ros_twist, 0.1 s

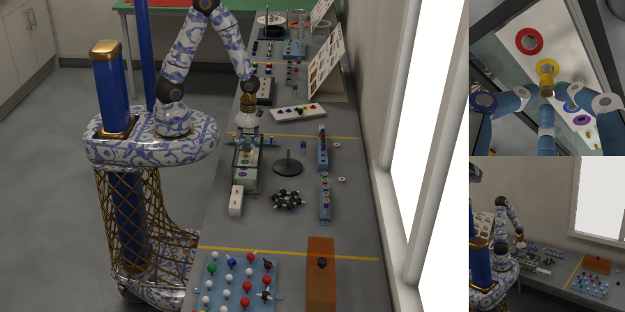R 335 -4 113, -8 -14 -99, 51 -86 8, 16, tips 0 -17 146, 14 8 147, -13 7 146. Base. Camera 520 -1665 1173, -11 83 -55, 99 12 -1

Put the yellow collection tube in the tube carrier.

twist: {linear: {x: 0.005, y: 0.000, z: -0.012}, angular: {x: 0.00, y: 0.00, z: 0.00}}
gripper: {position: 0.015}
thumb: {thumb_x: 0.000, thumb_y: 0.000, thumb_z: 0.000}
index: {index_x: 0.000, index_y: 0.000, index_z: 0.000}
middle: {middle_x: 0.000, middle_y: 0.000, middle_z: 0.000}
cmd_vel: {linear: {x: 0.000, y: 0.000}, angular: {z: 0.00}}
